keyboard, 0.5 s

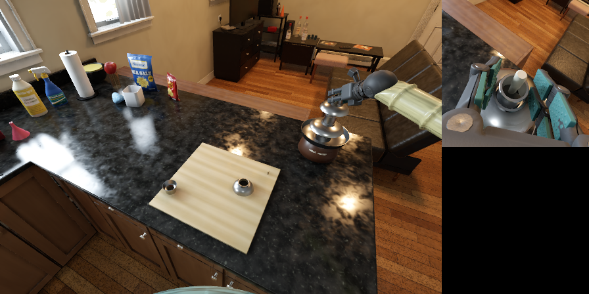R 492 439 798, 0 61 79, 100 1 -1, 50. Base. Head 18 42. Camera 742, 0 67 74, 100 0 0

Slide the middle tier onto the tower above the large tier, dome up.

> a1 f25 s1 x10
